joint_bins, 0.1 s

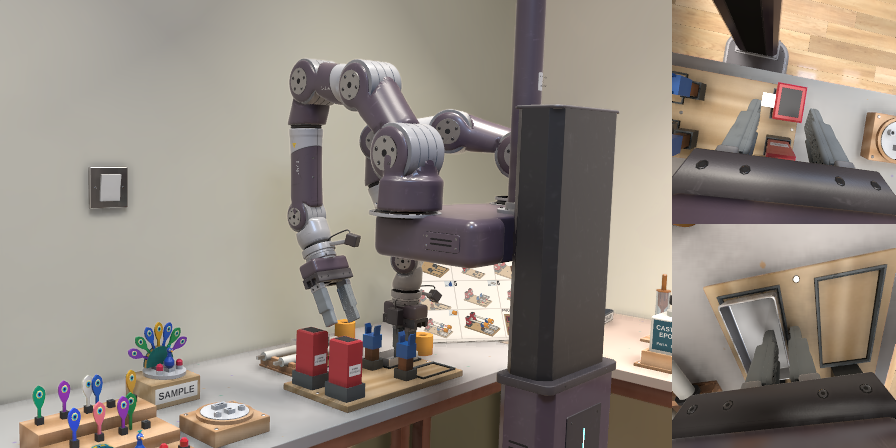R joints -23 73 13 115 0 -22 -67, 290 -91 35, 0 0 -100, -100 0 0, 16. L joints -5 40 32 110 5 27 0, 240 164 169, -49 0 -87, 0 100 0, 53. Torso joints 857. Base. Camera -815 1225 509, 71 -70 -10, -70 -71 2

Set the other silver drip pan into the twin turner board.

128 124 128 131 128 129 128 45 128 128 128 128 128 128 128 143 128 128 128 128
